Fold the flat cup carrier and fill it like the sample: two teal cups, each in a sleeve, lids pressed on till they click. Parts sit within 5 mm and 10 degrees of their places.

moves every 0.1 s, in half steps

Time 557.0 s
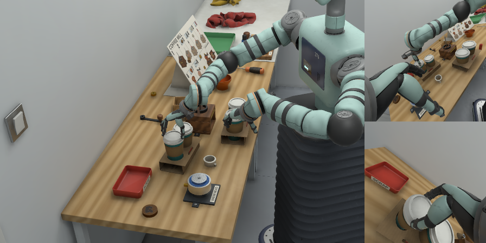C532 R473757636495599489409500540065t512504604i517582607m503581605e531714699 L534727598519594529584500446081t512511603i518411604m503410605e594679517

hold
hold
hold
hold
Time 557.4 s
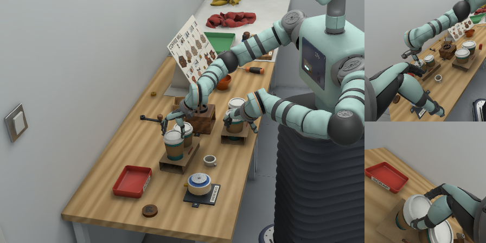C532 R473756636495599489409500540065t512504604i517582607m503581605e531714699 L534727598519594529584500446081t512511603i518411604m503410605e594679517

hold
hold
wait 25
Ri500495501m500493500
hold
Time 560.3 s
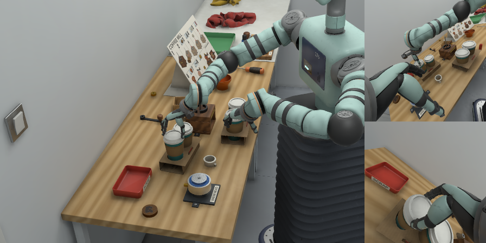C532 R473756636495599489409500540065t512504604i518581607m503581605e531714699 L534727598519594529584500446081t512511603i518411604m503410605e594679517

hold
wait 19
R501502502
R501508502
R503514501
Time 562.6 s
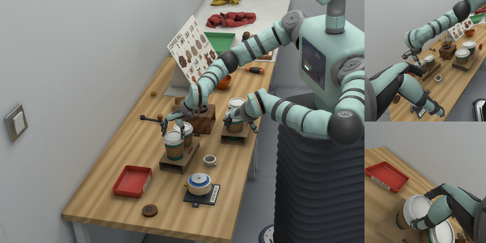C532 R473757636495599489409500540065t512504604i518581607m503581605e531714698 L534727598519594529584500446081t512511603i518411604m503410605e594679517

R504516503
R502514504
R501510502
R501504502
